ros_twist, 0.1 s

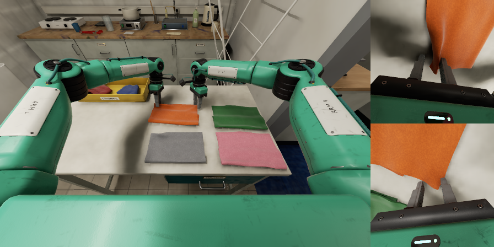R 672 -71 878, -20 0 -98, 88 44 -18, 35. L 679 159 880, -35 3 -94, -93 10 35, 31. Base. Head 0 52. Camera 132 0 1385, 62 0 -79, 0 -100 0

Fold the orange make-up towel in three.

right_twist: {linear: {x: 0.000, y: 0.000, z: 0.000}, angular: {x: 0.00, y: 0.00, z: 0.00}}
right_gripper: {position: 0.036}
left_twist: {linear: {x: 0.026, y: -0.004, z: 0.000}, angular: {x: 0.00, y: 0.00, z: 0.00}}
left_gripper: {position: 0.036}
cmd_vel: {linear: {x: 0.000, y: 0.000}, angular: {z: 0.00}}
head: {pan: 0.00, tilt: 0.00}
